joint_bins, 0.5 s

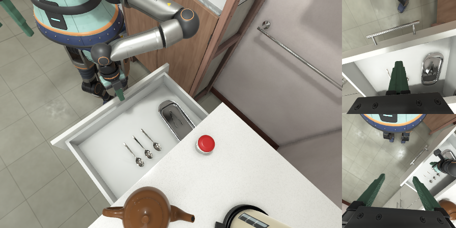R joints 128 0 -89 78 -53 98 -99, 342 62 451, 0 0 -100, 0 100 0, 80. L joints 85 75 -98 133 -109 84 -74, 333 311 164, 11 12 -99, -73 69 1, 0. Torso joints 440. Camera 628 536 804, -40 0 -92, -23 97 10

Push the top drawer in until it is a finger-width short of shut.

129 127 129 126 129 129 127 255 120 71 117 136 120 130 192 0 126
